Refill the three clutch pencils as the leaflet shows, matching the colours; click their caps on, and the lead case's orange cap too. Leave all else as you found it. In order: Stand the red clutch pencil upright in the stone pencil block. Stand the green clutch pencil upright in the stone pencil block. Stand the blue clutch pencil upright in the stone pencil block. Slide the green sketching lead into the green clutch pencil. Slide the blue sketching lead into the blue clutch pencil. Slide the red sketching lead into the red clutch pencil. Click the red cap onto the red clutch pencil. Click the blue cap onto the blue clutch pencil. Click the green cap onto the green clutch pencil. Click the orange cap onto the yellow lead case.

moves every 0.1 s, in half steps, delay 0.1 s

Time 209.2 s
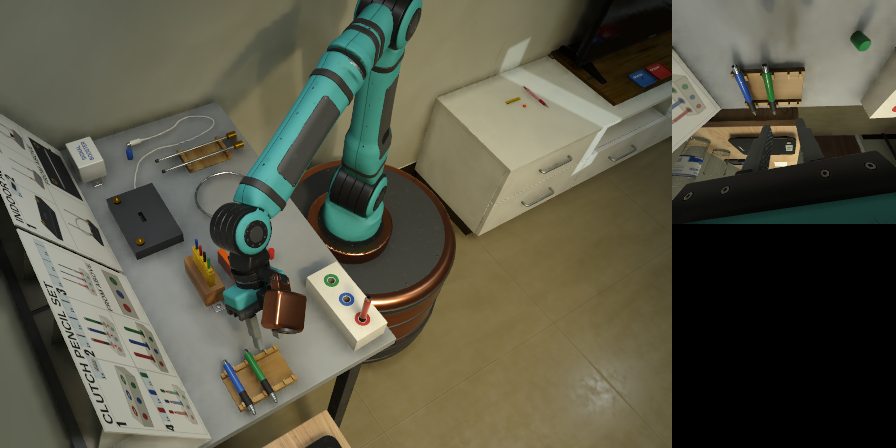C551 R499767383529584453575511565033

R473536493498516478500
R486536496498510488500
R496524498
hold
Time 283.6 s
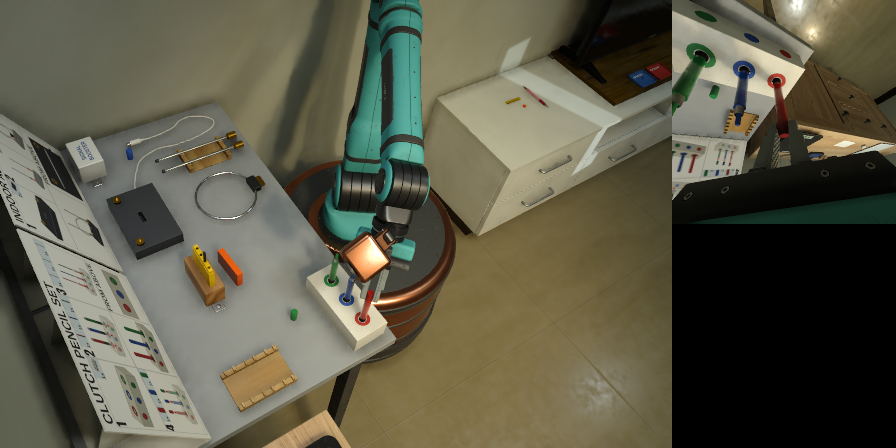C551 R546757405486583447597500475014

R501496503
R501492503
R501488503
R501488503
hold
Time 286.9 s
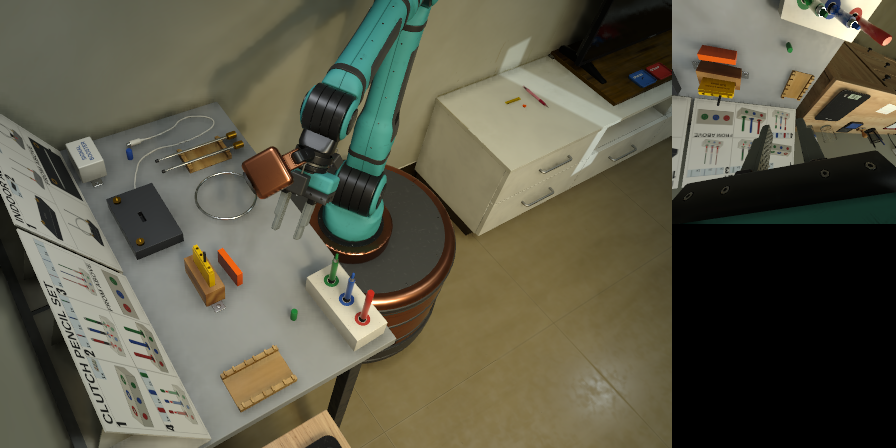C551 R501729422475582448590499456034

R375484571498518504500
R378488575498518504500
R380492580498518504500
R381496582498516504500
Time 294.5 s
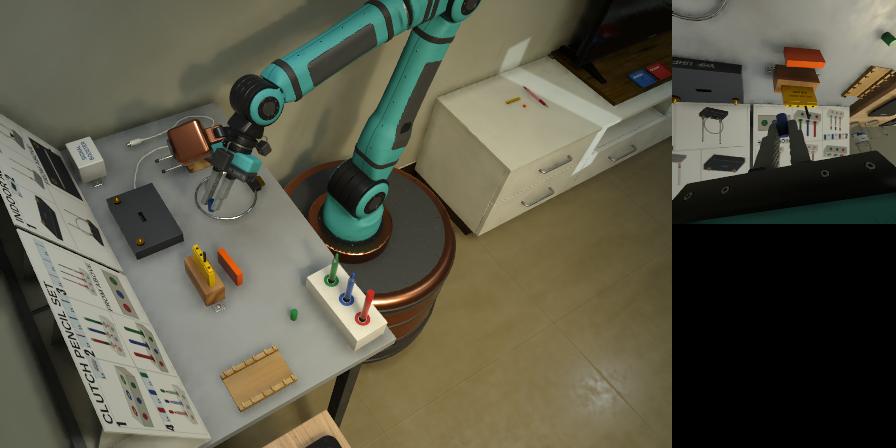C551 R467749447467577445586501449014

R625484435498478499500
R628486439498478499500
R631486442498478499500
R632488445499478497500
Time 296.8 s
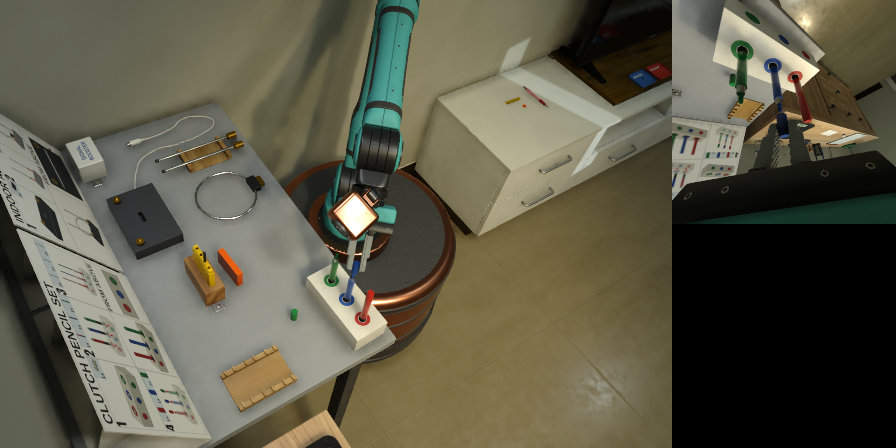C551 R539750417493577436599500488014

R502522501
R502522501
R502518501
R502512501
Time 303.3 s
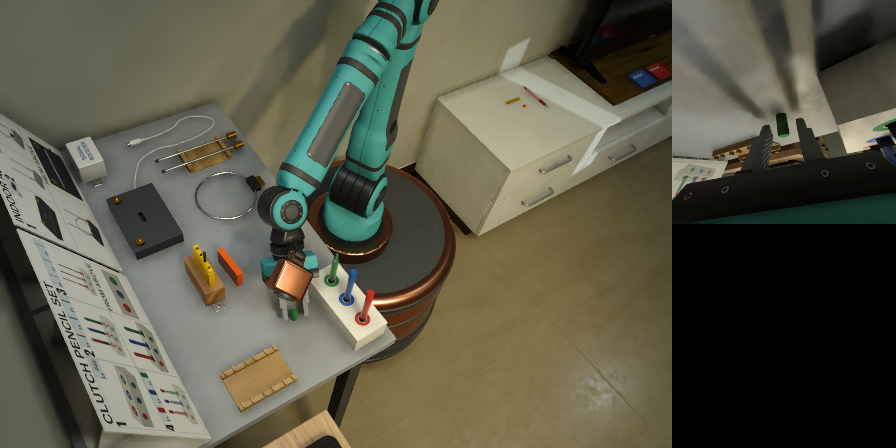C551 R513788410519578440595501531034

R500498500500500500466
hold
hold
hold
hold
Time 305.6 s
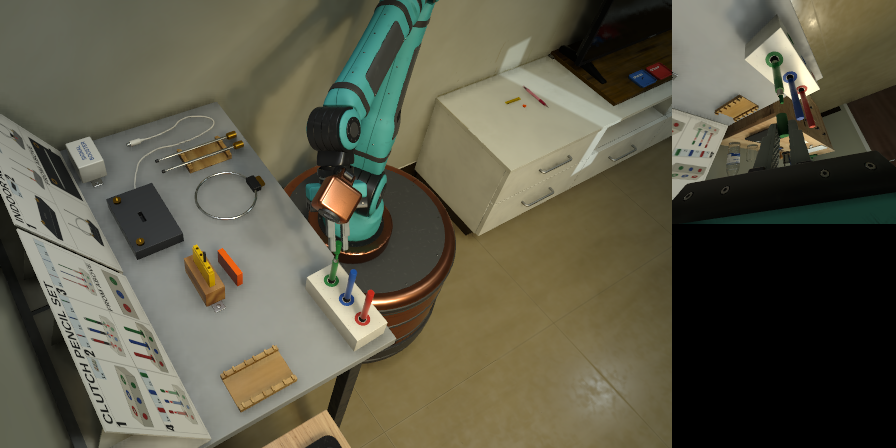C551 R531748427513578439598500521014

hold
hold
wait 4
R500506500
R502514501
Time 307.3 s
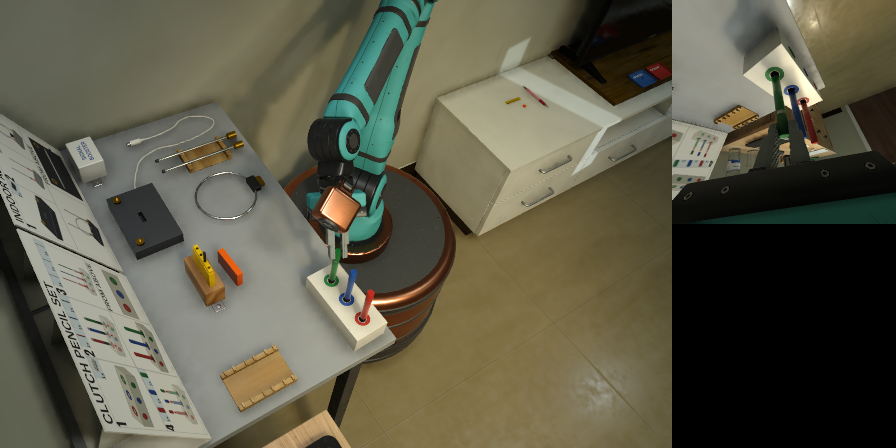C551 R531756427513578438598500521014

R501514498
R503514499
R503510499
hold
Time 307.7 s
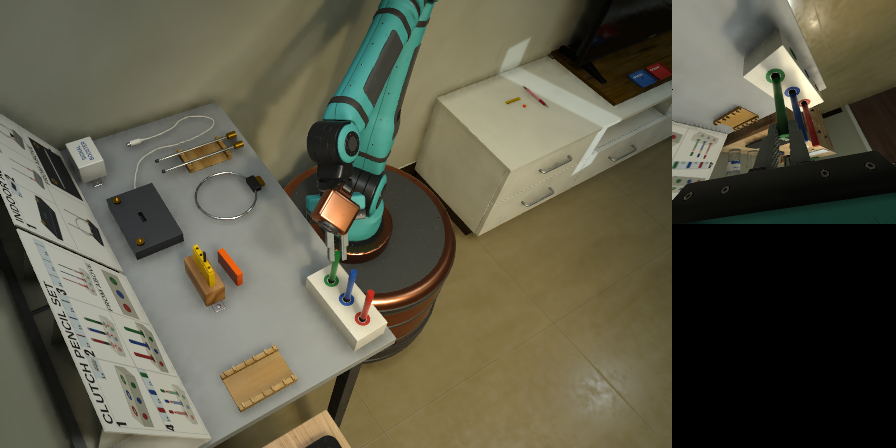C551 R531757427513578438598500521014

R503510499502500501500
R503508499
R502502501
R501496503
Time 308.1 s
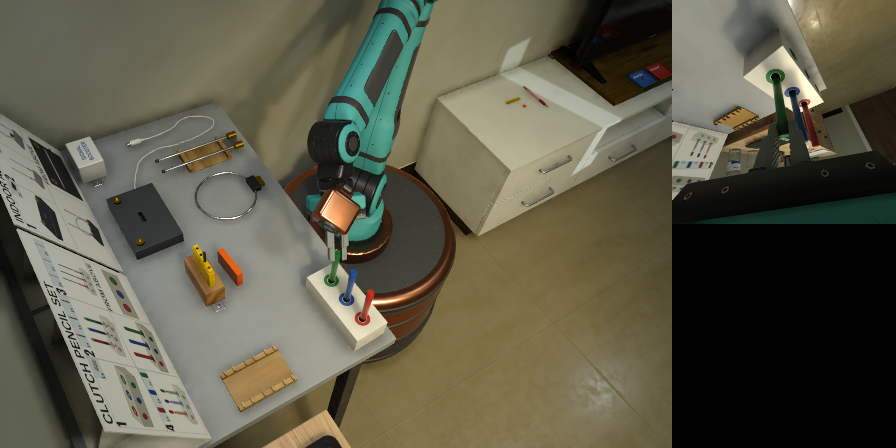C551 R531757427513578438598500520014

R501492503
R502488501
R502488501
hold
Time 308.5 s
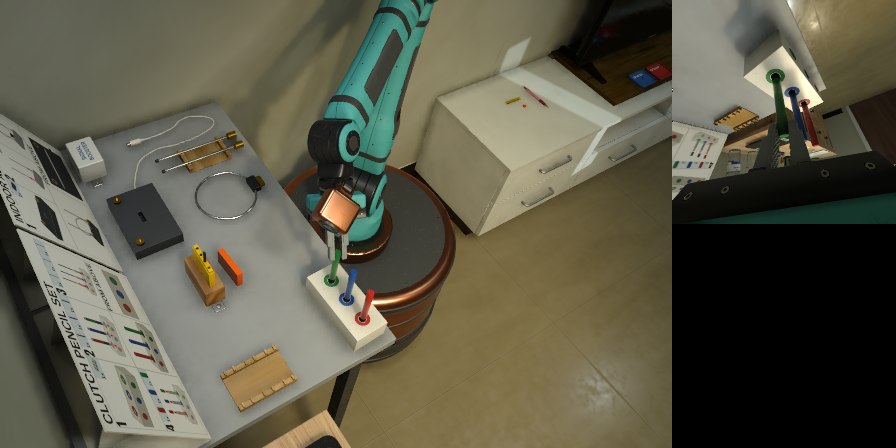C551 R531756427513578439598500521014

hold
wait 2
R502504501
R502508501
R502508501
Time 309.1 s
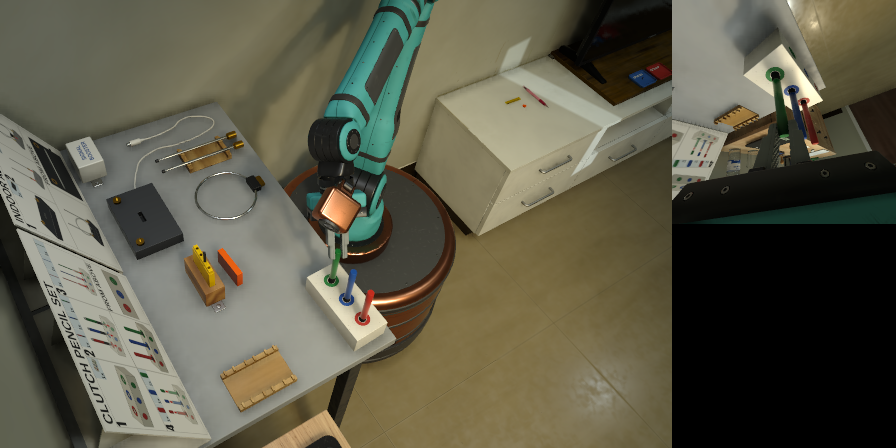C551 R531756427513578439598500521014

R501504503500500500516
hold
hold
R500498500
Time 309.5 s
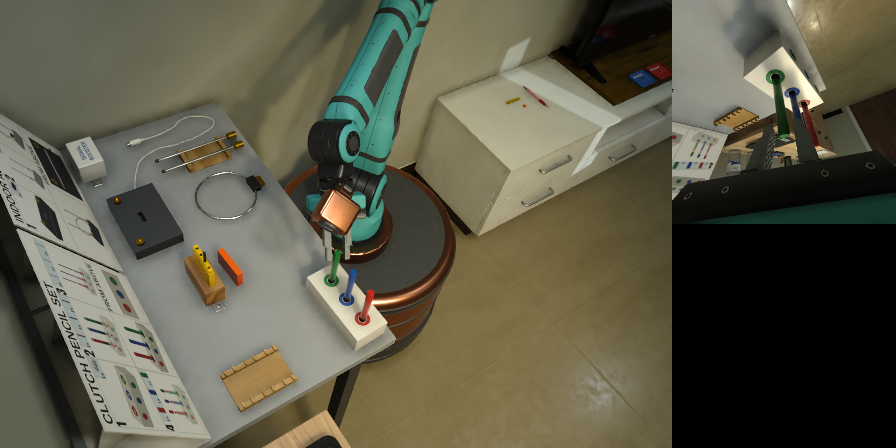C551 R531757427513578439598500520030

hold
hold
R502498501
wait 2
R502484501
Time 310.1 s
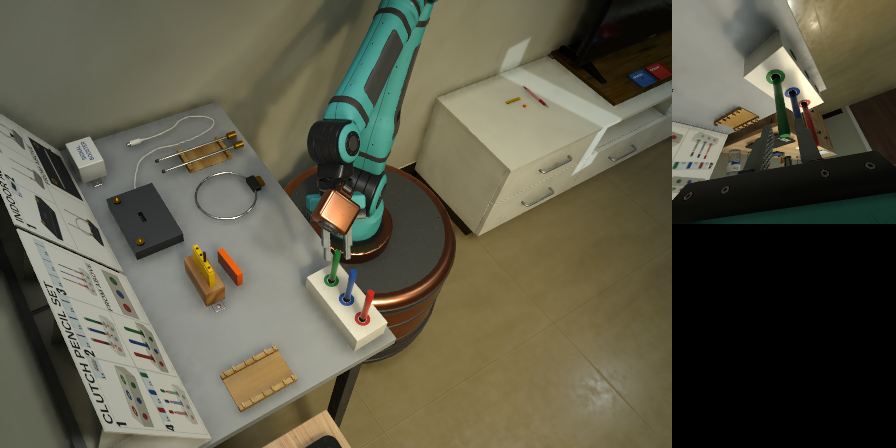C551 R531757427513578439598500520030

R496470498500502500540
R476462485500512500540
R451466473500524500540
R426482460500534500539
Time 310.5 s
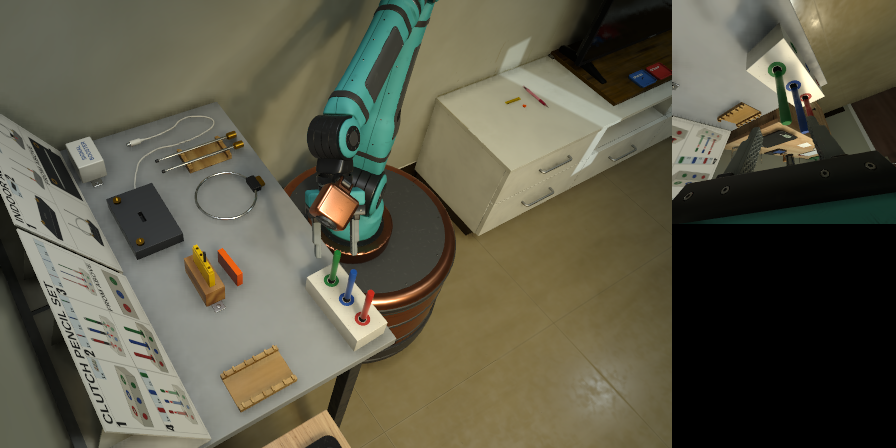C551 R529753426511578438599500517073

R410496456497542501500
R403510462497546501500
R401514472497548501500
R403516488499550502500
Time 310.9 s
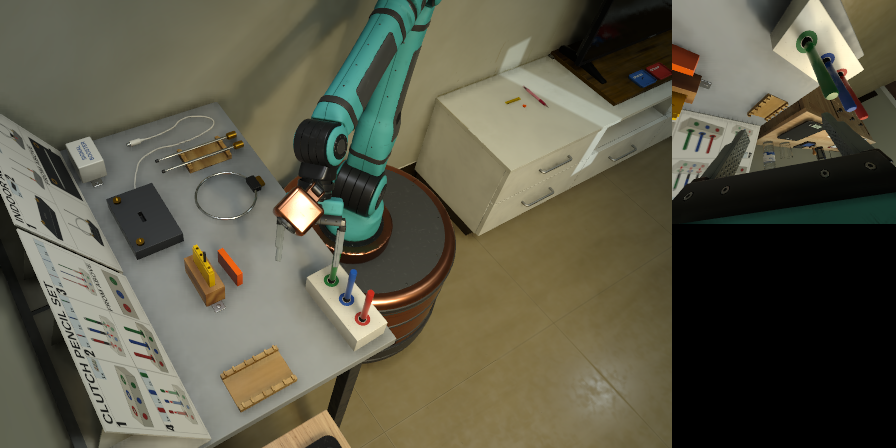C551 R513752419496578437600500492101

R407516500499550502500
R410520512499550502500
R413522522499548502500
R418528535498548504500
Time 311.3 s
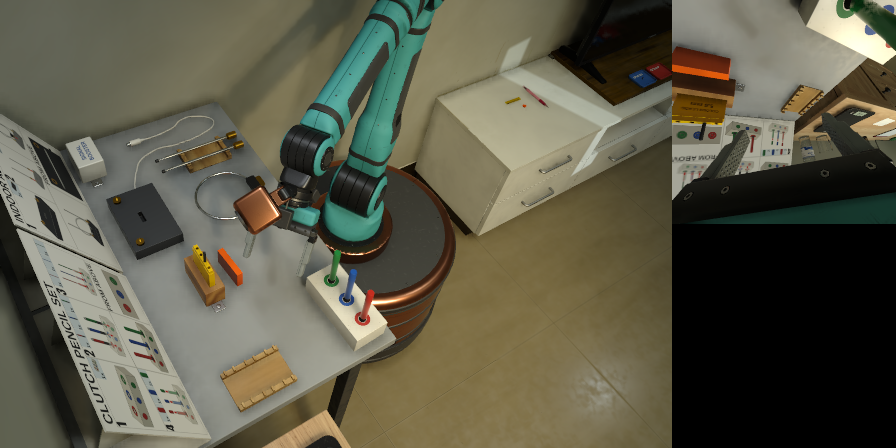C551 R497756419478578441593499464101

R423534544498550504500
R432542558499550502500
R439548568499548502500
R448554572499544502500
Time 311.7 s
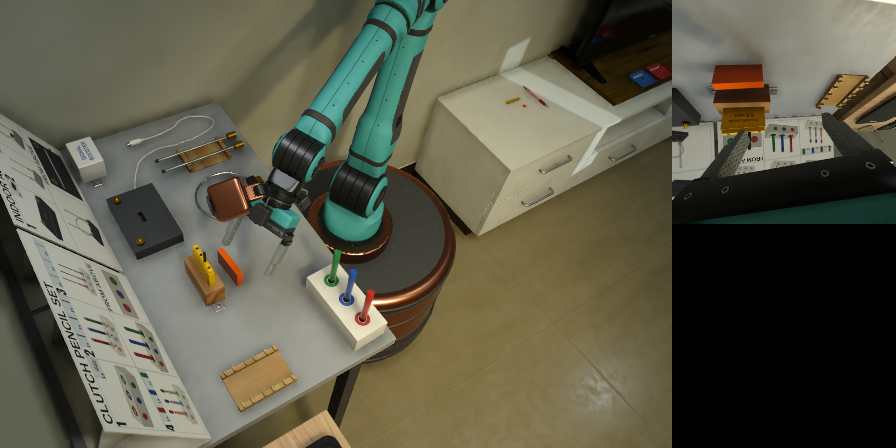C551 R484762427461577449579499439101

R460558565501538503500
R474554546502526501500
R487546525502516501500
R497530512
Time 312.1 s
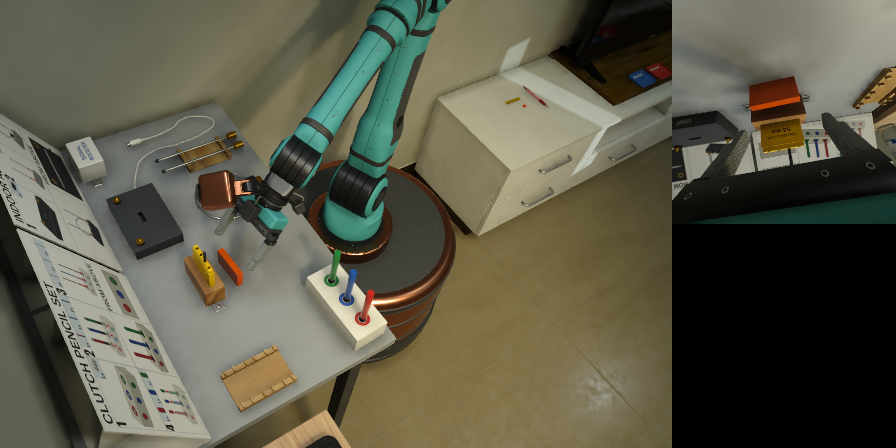C551 R477772437452577458565499424101

hold
hold
hold
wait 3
R494510498
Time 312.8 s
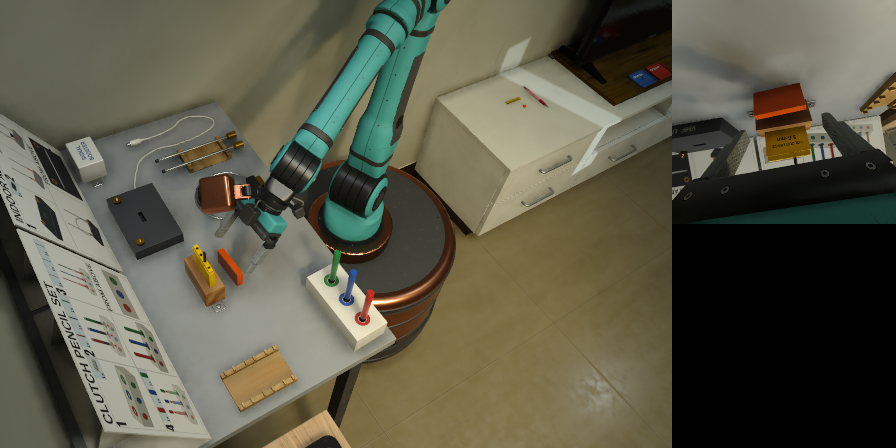C551 R477774438450577459563500423101

R488524493
R484542491
R488550493
R493548497
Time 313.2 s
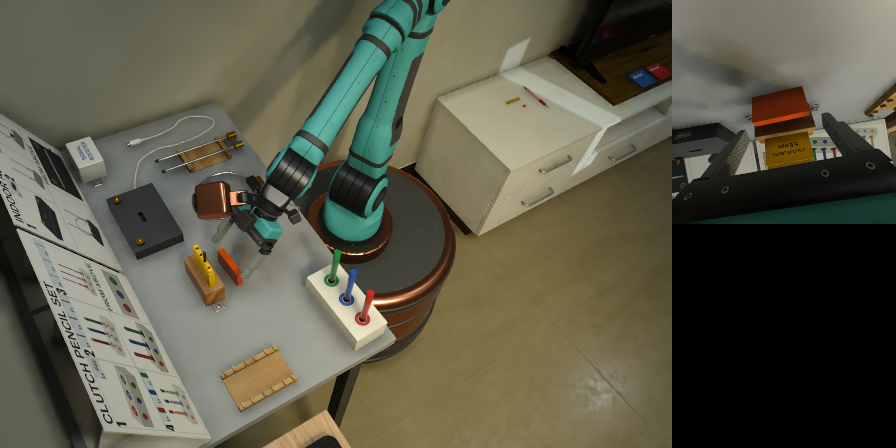C551 R475779437451577459563500423101

R498540499
R499526502
hold
hold
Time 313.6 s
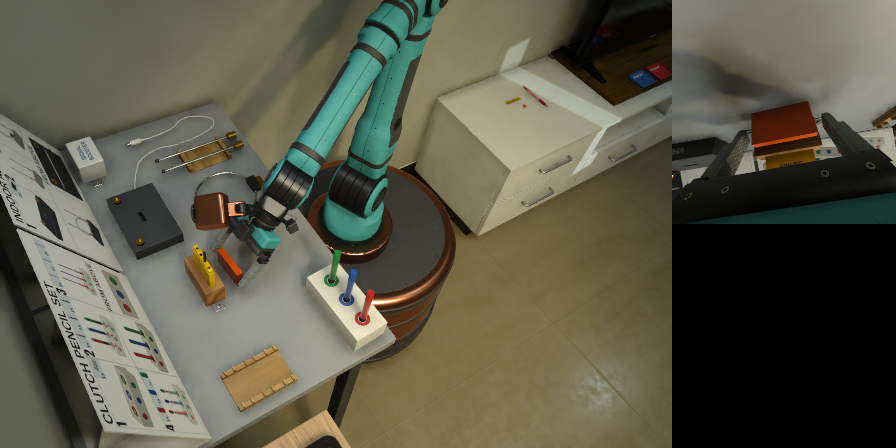C551 R474786436451577459563500423101

R502498501
hold
R502498501500500500460
R502498501500500500460
R502498501500500500460
R502496501499500502460
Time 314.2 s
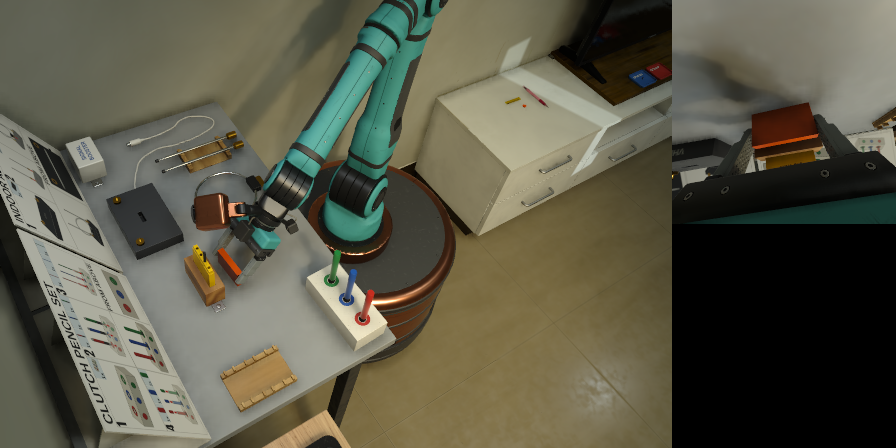C551 R474786436451577459563500423078

R500496500499500502490
R499498502500500500490
R501498503500500500490
hold
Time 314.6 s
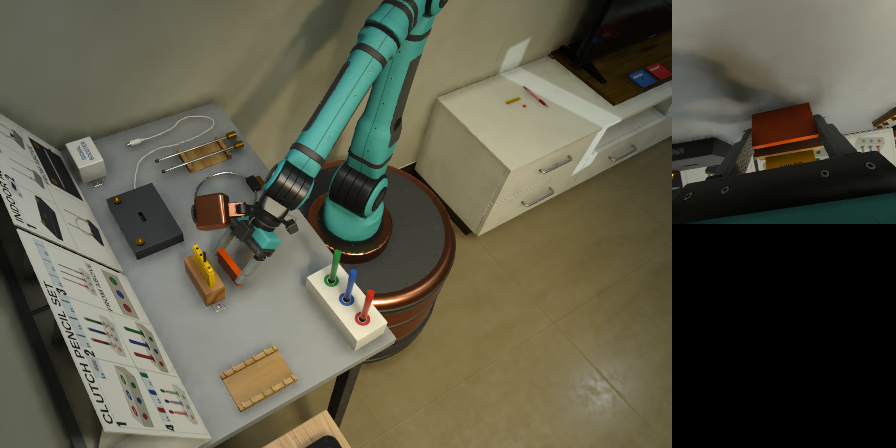C551 R474786436450577459563500423078

hold
hold
R500498500
hold
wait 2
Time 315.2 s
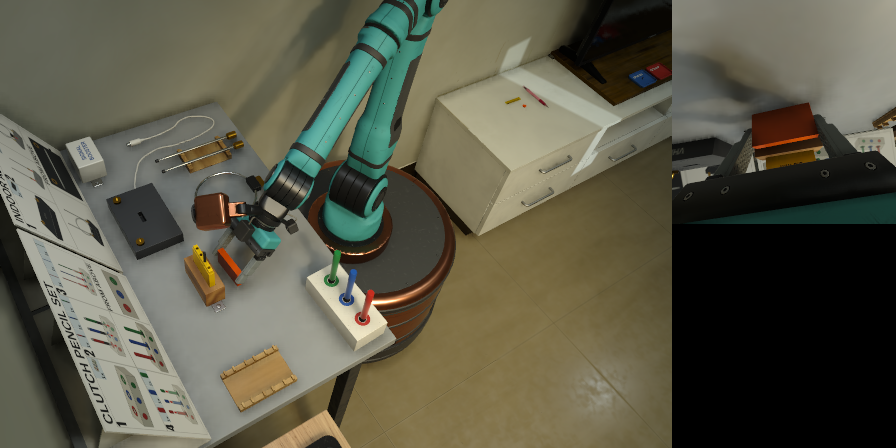C551 R474786436450577459563500423078

R502484501
R502468501
R497438497
R490414494500502500500
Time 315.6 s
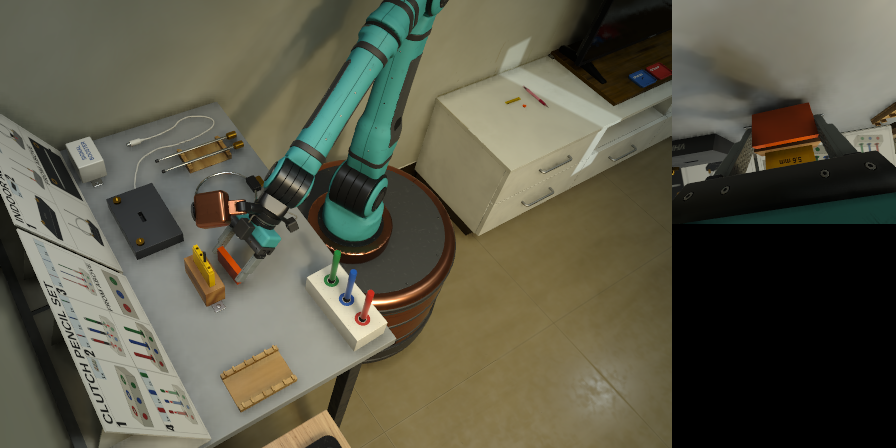C551 R474783436450577459563500423078

R478394484500506500500
R467386475500508500500
R459384470500510500500
R456386466500510500500
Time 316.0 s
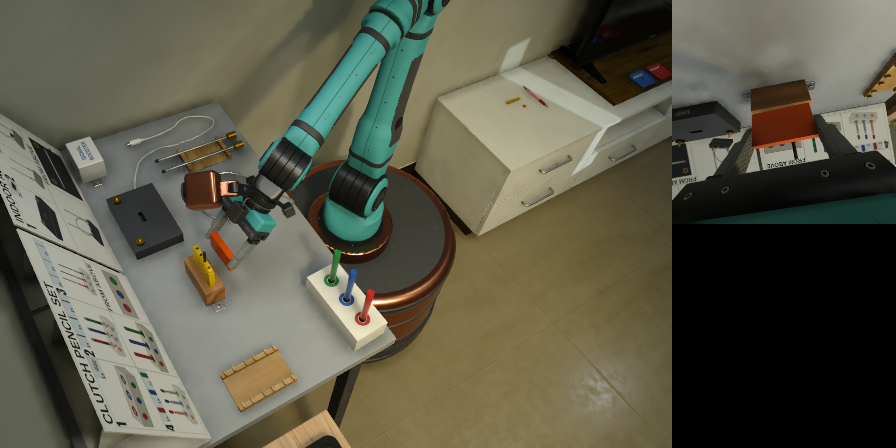C551 R470766433449577461561500421078

R459402470499510502500
R465426475499508502500
R478468484499506502500
R490498494
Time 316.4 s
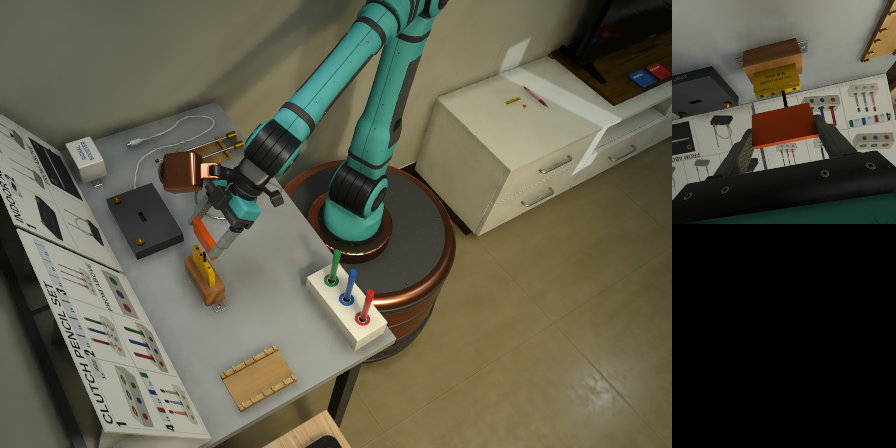C551 R463750428447577464556500417078

R498510499
hold
hold
hold
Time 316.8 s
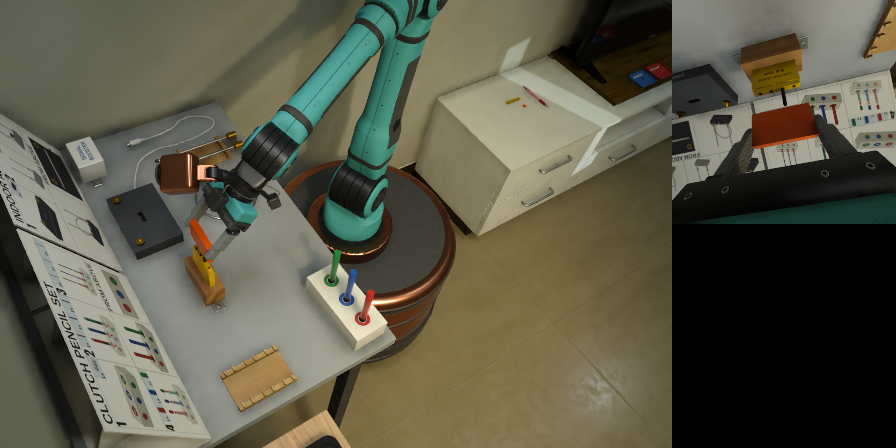C551 R462752427446576464556500417078

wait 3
R501506503
R501516503501498498500
R501530503
R501538503
R501540503
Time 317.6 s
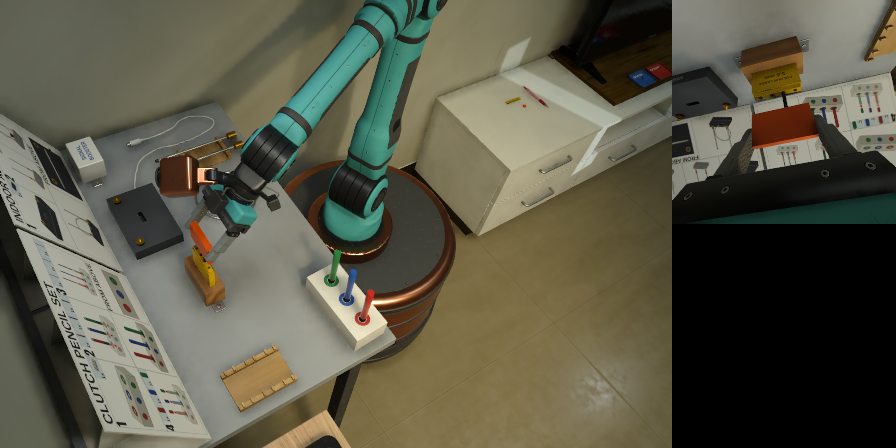C551 R462754427447577464556500417078

R501536503
R500526500
R502518501
hold
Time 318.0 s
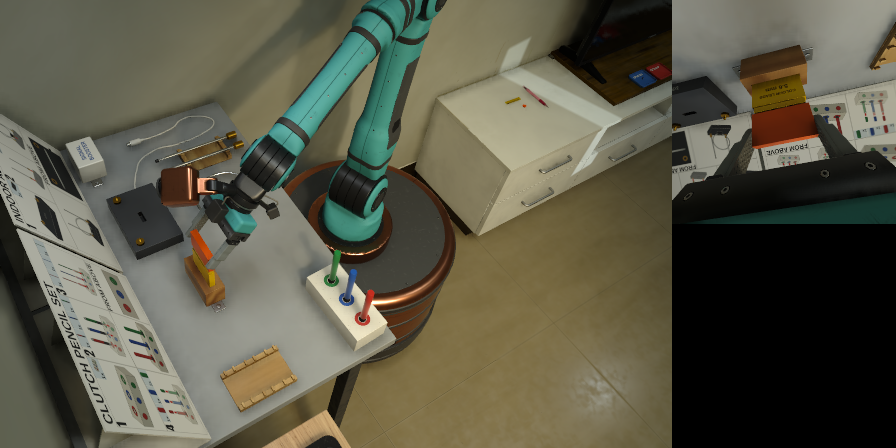C551 R462761427447577464556500417078

hold
hold
R499504502
R499510502
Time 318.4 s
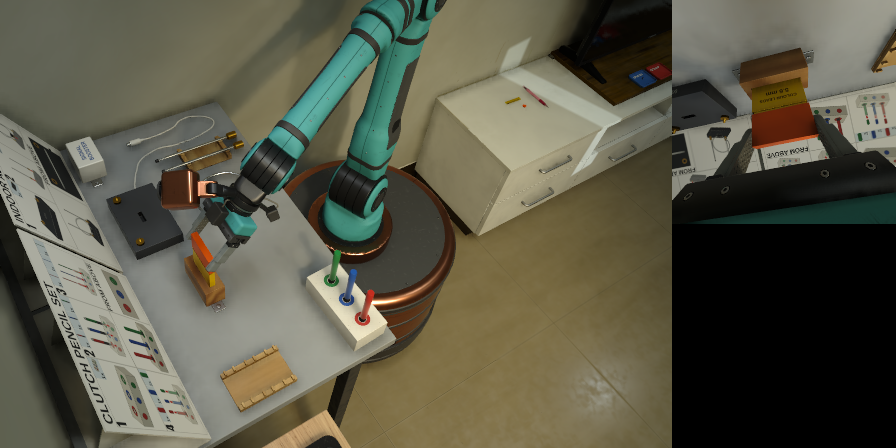C551 R462762427447577464556500417078

R498516499
R498516499
R496518498
hold
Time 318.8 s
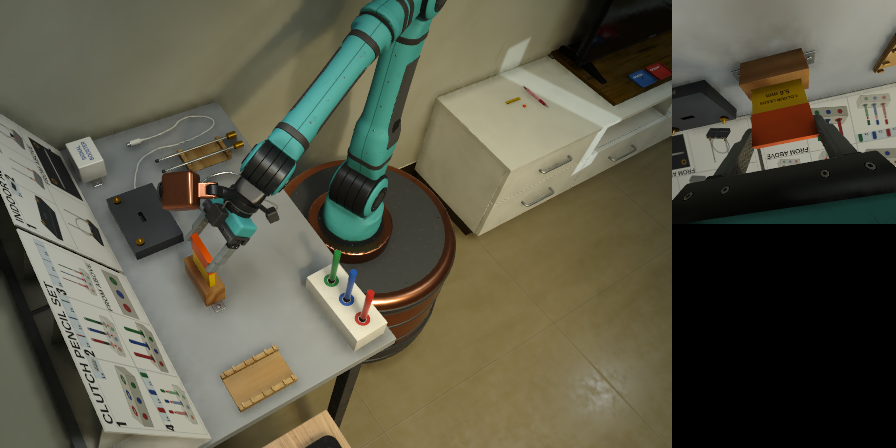C551 R462763427447577464556500417078

hold
R498514499
R500506500
R503496503
R503492503
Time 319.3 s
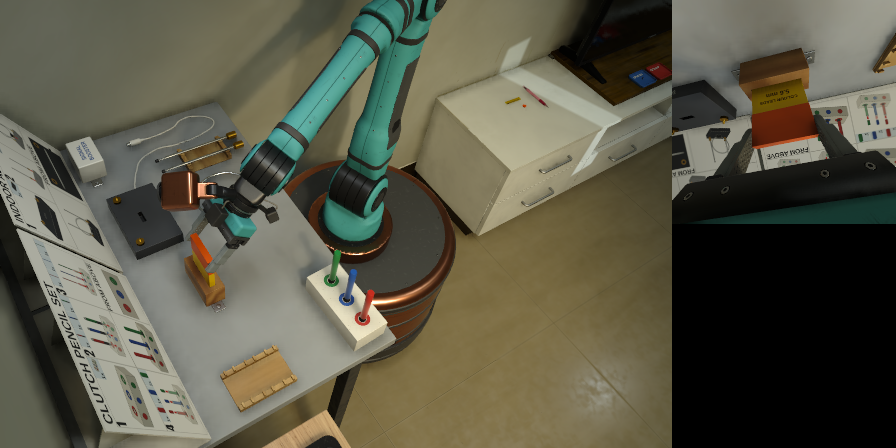C551 R462763427447577464556500417078

R503486503
hold
hold
hold
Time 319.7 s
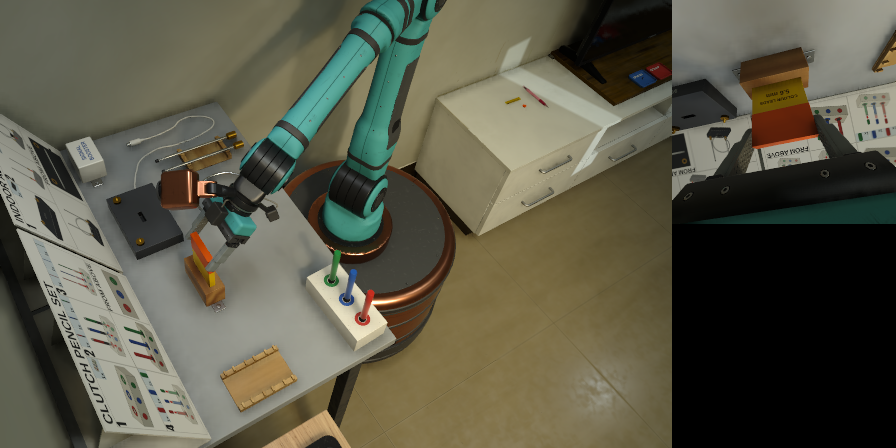C551 R462762428447577464556500417078

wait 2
R502502501
R502508501
hold
R501504503502500501522
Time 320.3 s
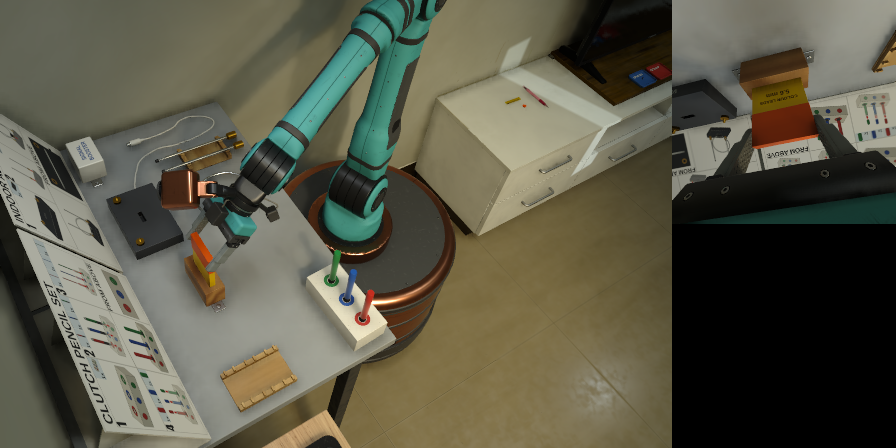C551 R462763427447577464556500417078

hold
hold
hold
hold
hold
